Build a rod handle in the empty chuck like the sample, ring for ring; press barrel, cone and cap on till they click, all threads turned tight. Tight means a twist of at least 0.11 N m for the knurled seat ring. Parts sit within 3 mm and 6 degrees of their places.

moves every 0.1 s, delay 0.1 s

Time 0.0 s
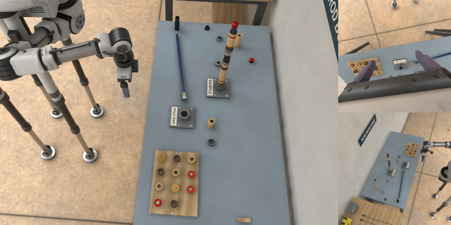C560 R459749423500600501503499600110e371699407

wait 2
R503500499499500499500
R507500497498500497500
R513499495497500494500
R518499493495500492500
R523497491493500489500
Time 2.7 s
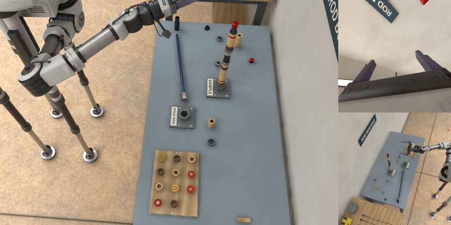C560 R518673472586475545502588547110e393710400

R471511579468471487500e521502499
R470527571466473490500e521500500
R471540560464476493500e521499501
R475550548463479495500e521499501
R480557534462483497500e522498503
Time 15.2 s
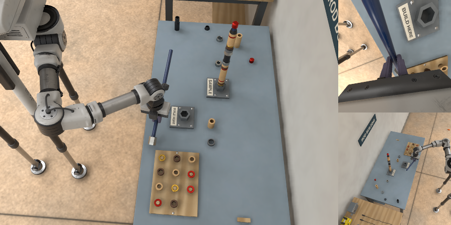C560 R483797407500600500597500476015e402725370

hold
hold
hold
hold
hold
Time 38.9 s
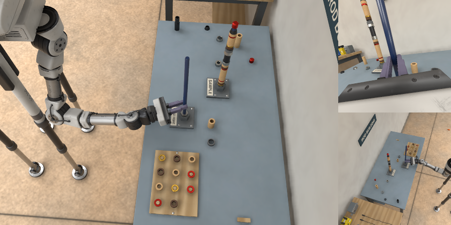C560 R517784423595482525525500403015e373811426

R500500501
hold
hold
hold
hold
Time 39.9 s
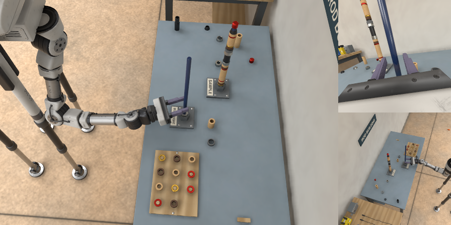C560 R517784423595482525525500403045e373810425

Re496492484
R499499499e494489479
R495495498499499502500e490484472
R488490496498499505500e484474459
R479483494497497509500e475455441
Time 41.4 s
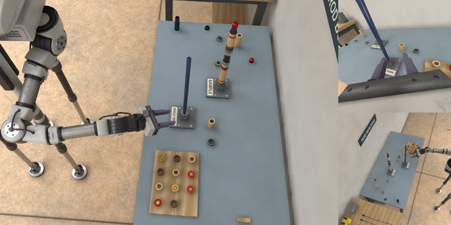C560 R499782400583543537541500409045e361757377

R487525454493493514500
R488526454493492513500
R488527455493492512500
R489528460494493511500
R491530468495495508500
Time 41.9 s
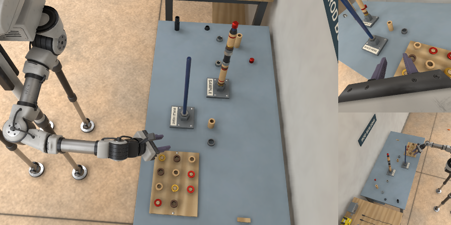C560 R493795378565564541553500415045e367753374

R495527481496497505500
R498521492
R499512498
hold
hold
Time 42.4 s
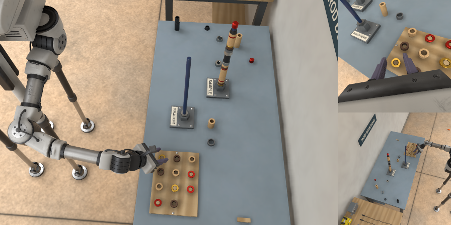C560 R491804373561568540555500417045e369754374

hold
hold
R501506501500499500500
R501511501500498500500
R501515502500497501500
R500514501
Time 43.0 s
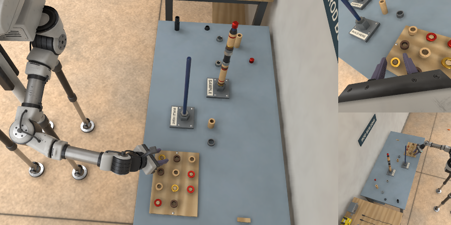C560 R491807373560568542557500418045e371756375

R500510501500498500500
hold
R500500500
R500499500500500500481
hold
hold
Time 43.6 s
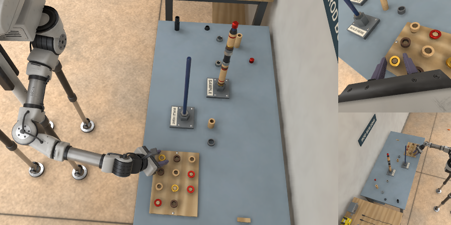C560 R491810373559568543559500419045e371757375

hold
hold
hold
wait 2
R500493500
R500485500
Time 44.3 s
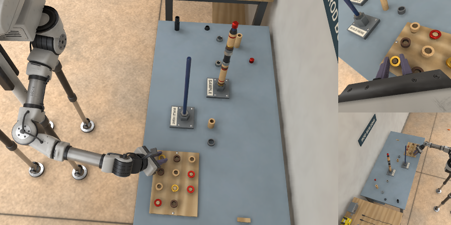C560 R491809373559568543559500419028e371757375

R501474501
R502465503
R508456509500498500500
R515452515500495500500
R520450520500494500500
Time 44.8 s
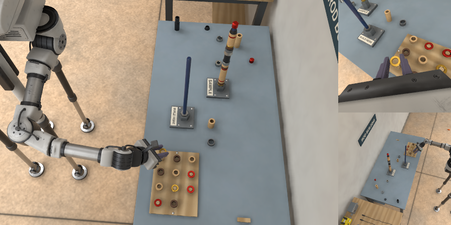C560 R494791376558568544561500421028e373748372

R521450522500494500500
R521450523500494500500
R519450523500494500500
R517450523501495500500
R514449523501495499500
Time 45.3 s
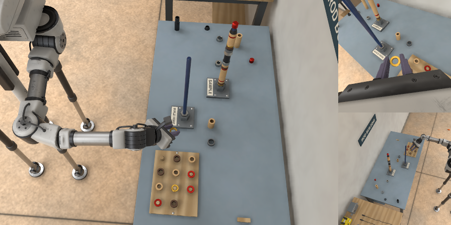C560 R504766387553569550568500427028e384734369

R510449523500496499500
R507448524500497500500
R504448525
R502448526501499500500
R500449526
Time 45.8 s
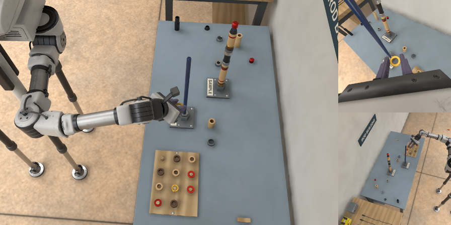C560 R508740399551568552571500430028e390721369

R498449526
R496449526
R496449525e503466507
R498452525e506467508
R501457524e508473508
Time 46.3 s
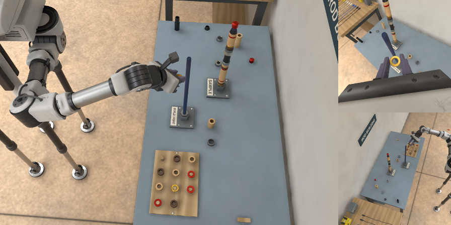C560 R506714411551568552571500430028e392705372

R505469520
R507481514
R505492507
hold
hold
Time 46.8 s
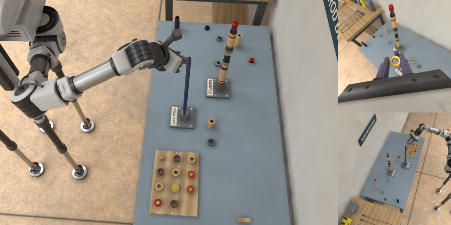C560 R509705417551568552571500430028e397699374

hold
hold
R503500502
R507501505
R512502508
R514502510
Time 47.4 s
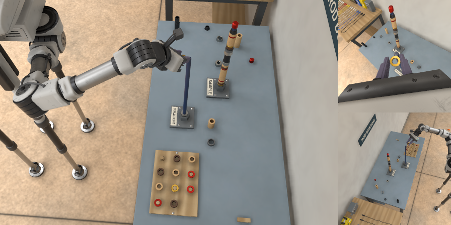C560 R511706419551568552571500430028e399699375

R513502509
R509502507
R505504504
R502506501
R501508500
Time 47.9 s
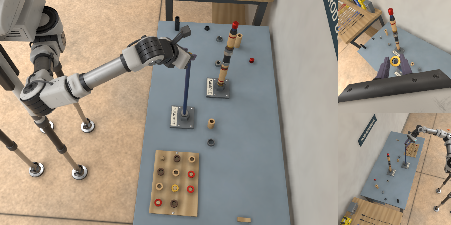C560 R515707422551568552571500430028e403699376

R500509500
R500514500
R500521499
R500532499
R500542500
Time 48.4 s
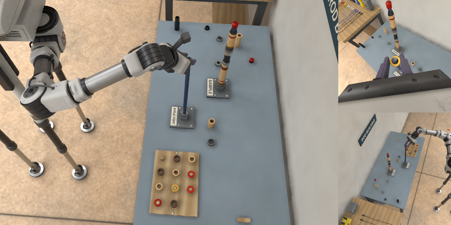C560 R515716422551568552571500430028e401703374

R500550500
R501553501
R501554501
R500554500e496521496
R500554500e494522496
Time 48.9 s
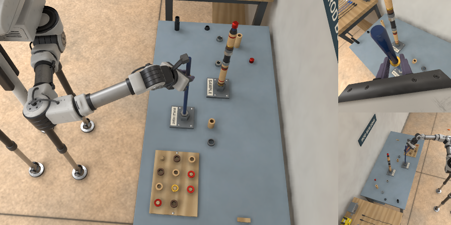C560 R515743422551568553572500430028e399716371

R500554500
R500555501
R501555500
R500554500
R500554500499501500500
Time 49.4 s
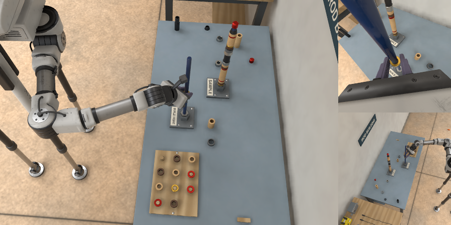C560 R515773423551568553572500430028e398729370

R500554500
R501553500
R501551500
R500546500
R500534500
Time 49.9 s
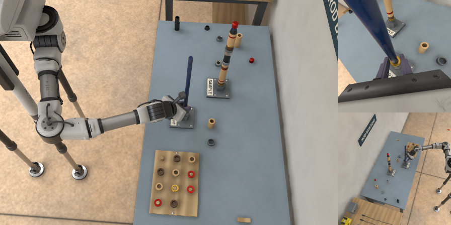C560 R515796423551568552571500430028e399742371

R500522500500500500517
R500511500
hold
hold
hold
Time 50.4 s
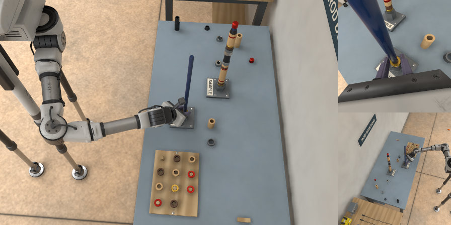C560 R515802423551568552571500430045e399746372

hold
hold
hold
hold
hold
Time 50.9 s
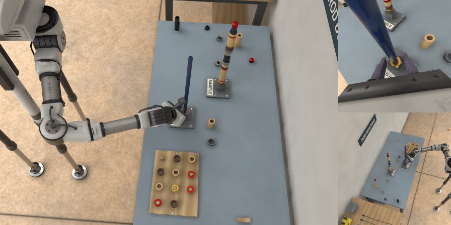C560 R515802423551568552571500430045e399746372

R496497495
R491494490
R483490482
R479488478500501500500
R482490477500504500500
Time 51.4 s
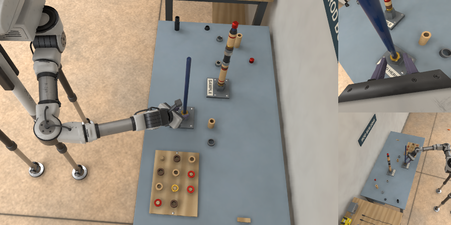C560 R508798416552568552570500429045e392745371

R489494481500507500500
R497500483500511500500
R501504484500514500500
R503506483500517500500
R504507482500519500500
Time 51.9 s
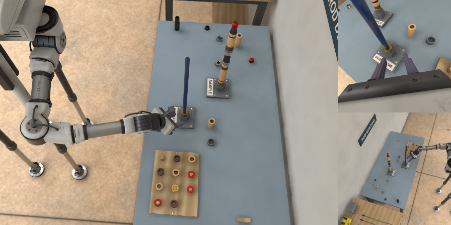C560 R508799407562568538552500415045e385740370

R504506483500520500500
R504506482500519500500
R503505482501519500500
R502505480501519500500
R502504478500519500500
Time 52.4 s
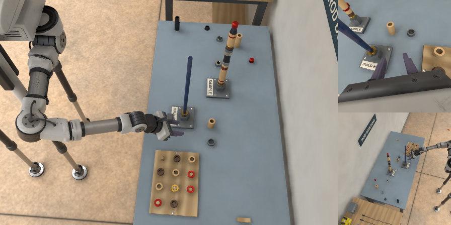C560 R509802398571568516522500402045e384733369

R502503474500520500500
R500501469500520500500
R498497465500519499500e488519503
R496492460500516499500e490508502
R494490458500513500500e489498500
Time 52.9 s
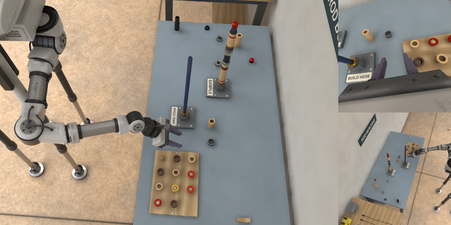C560 R509801383573568495493500400045e379743370

R494494462500510500500
R495501471500507500500
R497509482500504500500
R499513492
R500511498
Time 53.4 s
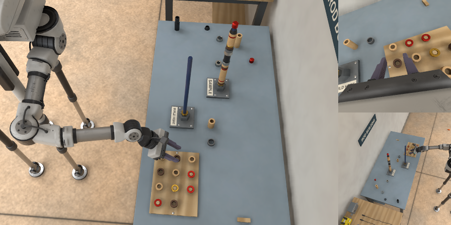C560 R506802371572568487482500402045e376744371

hold
R500500500
hold
hold
R500505500
R500511500
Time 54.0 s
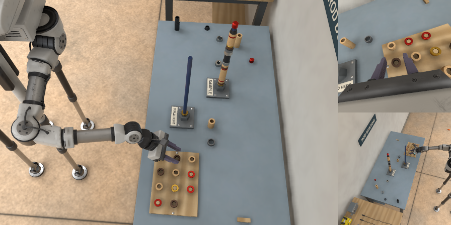C560 R506804370572568487482500402045e376745371

R501515500
R501514500
R500509500
hold
hold
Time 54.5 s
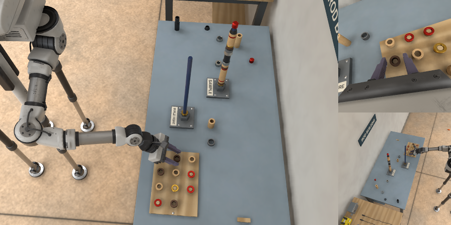C560 R507809370572568487482500402045e376749372

R500500500500501500480
hold
hold
hold
hold
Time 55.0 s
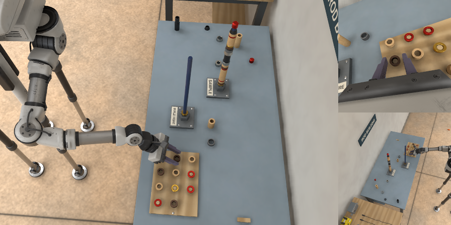C560 R507809370572568486481500402028e376750372

hold
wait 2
R500493500
R500486500e501486497
R500475501
R500468504
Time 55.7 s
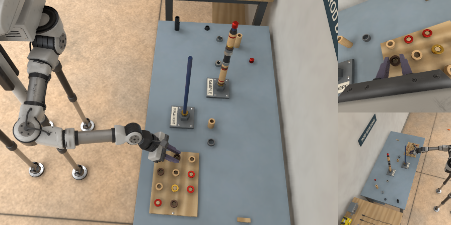C560 R507804370572568486481500402028e376745371

R498461515500502500500
R497458525500504501500
R496457534500506500500e504488498
R496458537500507500500e507486497
R496459539500507500500e512485497
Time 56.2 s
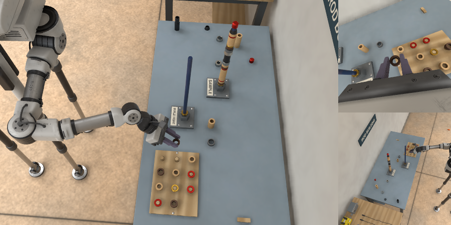C560 R505781385571568480473500404028e377738370

R496459539500507500500e516483497
R496459539501507500500e521481498
R496459539501507500500
R495459539500507500500
R495459539500507500500
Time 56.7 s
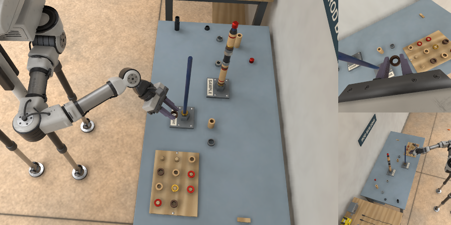C560 R503760404568568471461500408028e388728369

R495459539500507500500
R496460538500506500500
R496462536500506500500e536467510
R496465533501506500500
R497473526501505500500
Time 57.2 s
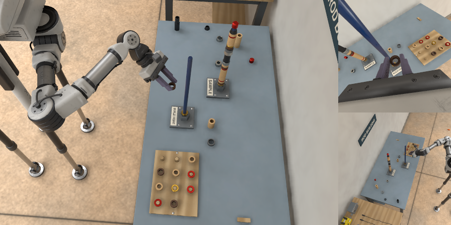C560 R501743420564568465452500412028e405713373

R498482517500503500500
R499491508
hold
hold
hold
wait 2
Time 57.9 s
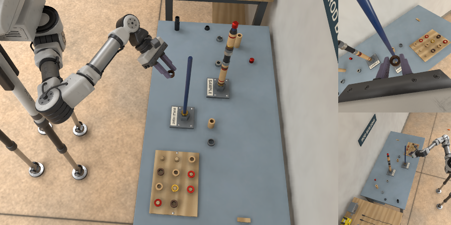C560 R500738425563568463449500414028e410709375

B495494500
B487485500
B479474499
B475469499
B476469499
B480476500
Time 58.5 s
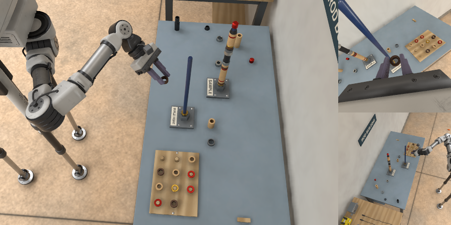C560 R492738414563568463449500414028e400709363

B489486500
hold
hold
hold
hold
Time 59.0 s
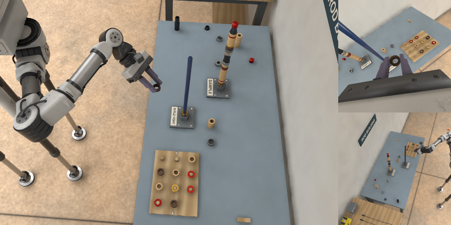C560 R488738410563568463449500414028e397709360

hold
hold
R501499501
R502495503
R505490506
R509481511
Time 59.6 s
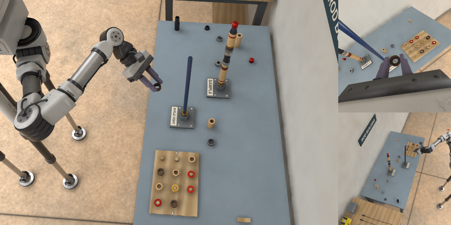C560 R488737410563568463449500414028e399708360

R514473516500501500500
R517466521
R519462523500501500500
R520460524
R520460523500501500500
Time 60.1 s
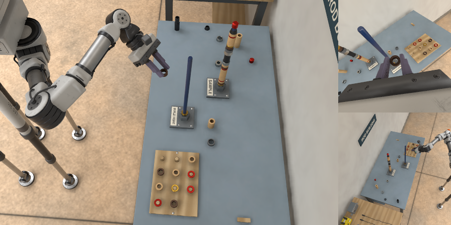C560 R496721419563568462448500415028e412697369

R520464519
R519469513500501500500
R516478505
R512486499
R506494497
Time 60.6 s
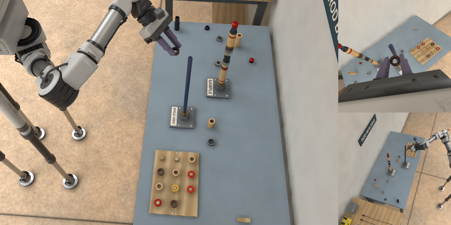C560 R505706426562568461447500415028e419689378

hold
R500500500500500499500
hold
hold
R506500497
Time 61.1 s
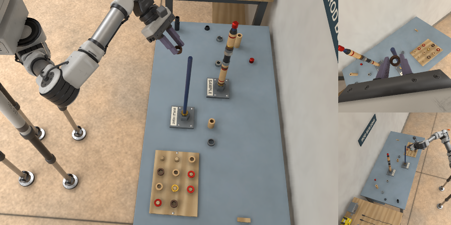C560 R506705425562568461447500415028e419689378

R512500494
R518500492
R520500491
R519500491
R515501492
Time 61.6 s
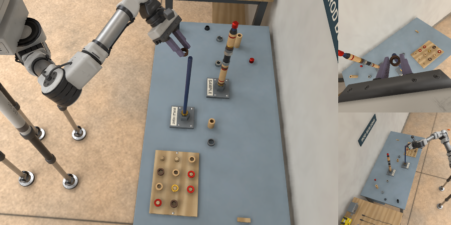C560 R514705421562568461447500415028e421690379

R509503496
R503506499
R500508500
R500509500
R500513500
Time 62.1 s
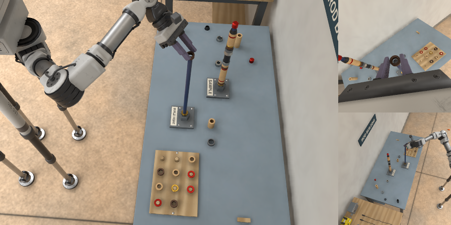C560 R517708420562568461447500415028e422692378

R500520500
R500531500
R500541500
R501549501
R501552501
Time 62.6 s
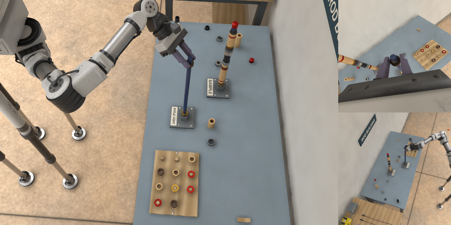C560 R517722420562568461447500415028e423699375

R501554501
R500554501
R500554501
R500553501
R500554501
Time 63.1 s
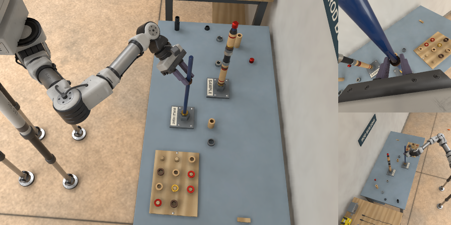C560 R517749421562568461447500415028e425711373

R501553501
R500554501
R500553501
R500554501
R501553501
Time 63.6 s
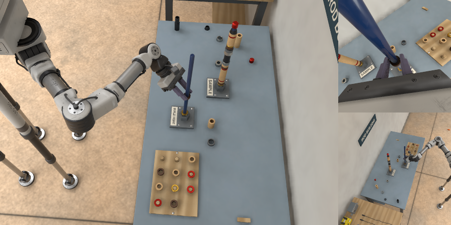C560 R517776421562568461447500415028e427725373

R501551502
R501545503
R501535504
R502523504501499500516
R502512505
